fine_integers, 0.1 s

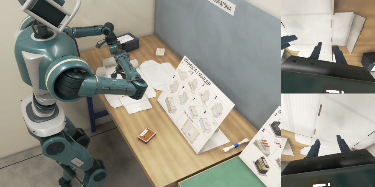R 462 76 62, 29 10 -95, -47 88 -5, 55. L 470 249 109, 19 -12 -97, 38 92 -4, 42. Base. Camera -174 -1137 1136, 38 66 -65, 87 -50 1
46176,7591,6204,-6916,27445,364,5521,46957,24855,10913,5585,28760,-1270,4153,0,0,0

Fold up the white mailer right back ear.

47278,4838,6665,-5214,27804,103,1971,46741,22630,10683,7109,27731,-1260,7703,1,8,3
